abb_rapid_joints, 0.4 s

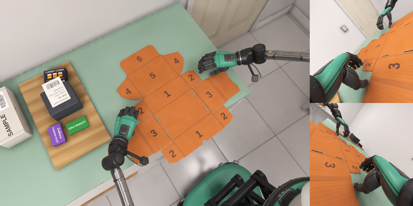R joints 119 49 -143 83 32 29 62, 623 -190 31, 31 38 -87, 50 71 49, 50, tips 15 14 124, 21 79 126, 4 79 125, -12 80 121, -28 82 109. L joints 55 47 -43 78 108 -46 -57, 644 200 30, 32 -36 -88, -51 72 -47, 49, tips 14 -15 125, 21 -79 125, 4 -79 125, -12 -80 121, -28 -82 109. Torso joints 229. Base. Camera 392 317 962, 26 -24 -94, -63 -78 2
T_ROB_R: MoveAbsJ [119.5,48.5,-142.6,83.5,32.4,28.9,62.3], vmax, fine, tool0;
T_ROB_R: g_MoveTo 50.4;
T_ROB_R: Set_thumb [15.4,13.5,124.0];
T_ROB_R: Set_index [20.9,79.0,125.7];
T_ROB_R: Set_middle [4.0,79.0,125.4];
T_ROB_R: Set_ring [-12.5,80.3,121.5];
T_ROB_R: Set_little [-27.7,81.7,108.9];
T_ROB_L: MoveAbsJ [55.1,47.4,-42.5,77.5,107.5,-45.5,-56.6], vmax, fine, tool0;
T_ROB_L: g_MoveTo 49.4;
T_ROB_L: Set_thumb [14.1,-15.0,124.6];
T_ROB_L: Set_index [20.8,-79.5,125.2];
T_ROB_L: Set_middle [4.1,-79.3,125.0];
T_ROB_L: Set_ring [-12.5,-80.2,121.4];
T_ROB_L: Set_little [-27.5,-81.9,109.3];
Set_torso [228.6];
Set_base [0.0,0.0,0.0];

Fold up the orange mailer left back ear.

T_ROB_R: MoveAbsJ [120.0,44.8,-143.9,78.5,18.9,39.2,73.2], vmax, fine, tool0;
T_ROB_R: g_MoveTo 57.4;
T_ROB_R: Set_thumb [16.1,7.0,124.6];
T_ROB_R: Set_index [20.9,79.2,125.7];
T_ROB_R: Set_middle [4.0,78.3,125.3];
T_ROB_R: Set_ring [-12.5,80.1,121.5];
T_ROB_R: Set_little [-27.7,82.3,109.2];
T_ROB_L: MoveAbsJ [55.5,50.3,-43.6,80.0,111.5,-55.8,-59.3], vmax, fine, tool0;
T_ROB_L: g_MoveTo 60.1;
T_ROB_L: Set_thumb [18.3,-3.7,123.7];
T_ROB_L: Set_middle [4.1,-79.6,124.9];
T_ROB_L: Set_ring [-12.5,-80.1,121.4];
T_ROB_L: Set_little [-27.5,-82.6,109.0];
Set_torso [227.6];
